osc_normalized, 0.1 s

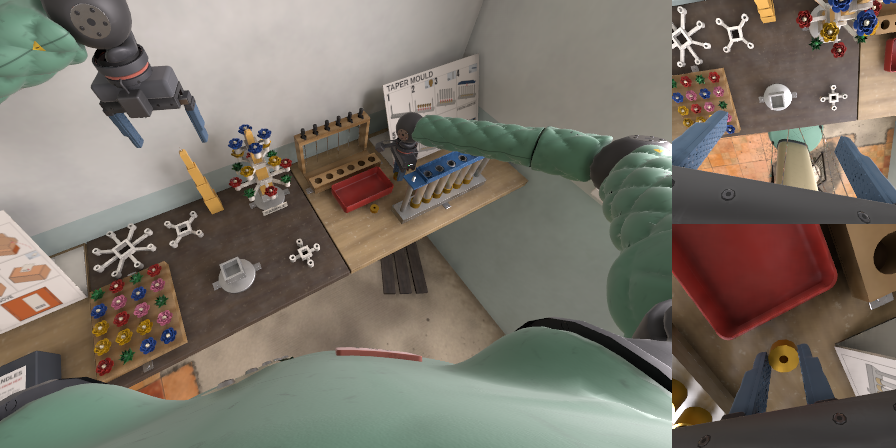R 803 -314 42, 0 0 -100, 99 13 0, 29. L 588 252 464, 0 0 -100, 0 -100 0, 110. Base. Camera 134 -8 840, 52 -6 -85, -12 -99 0

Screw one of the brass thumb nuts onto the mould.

[0.001, -0.060, 0.131, 0.000, -0.002, 0.071, 1.00, 0.000, 0.000, 0.000, 0.000, 0.000, 0.000, -1.00, 0.000, 0.000, 0.000]
